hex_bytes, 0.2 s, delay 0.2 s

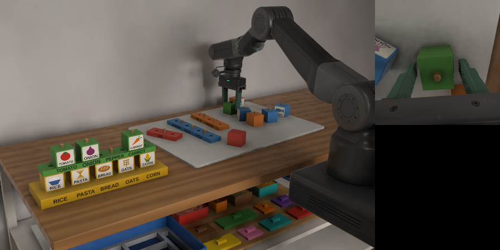R 183 499 1682, 0 100 0, -65 0 76, 60. Base. Camera 541, 0 33 94, 100 -1 0

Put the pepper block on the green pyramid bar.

811806800800800800740800800800
